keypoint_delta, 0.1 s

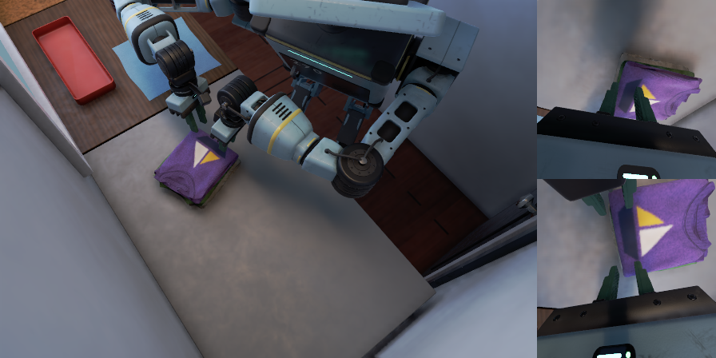R -169 946 613, 15 97 -22, -54 -10 -83, 28. L -87 946 553, -18 98 0, -54 -10 -83, 28. Base. Camera 1827, 2 90 43, 100 -2 0

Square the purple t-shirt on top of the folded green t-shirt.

R502504504501500500501500500 L501504505502501499502501499 B500500500
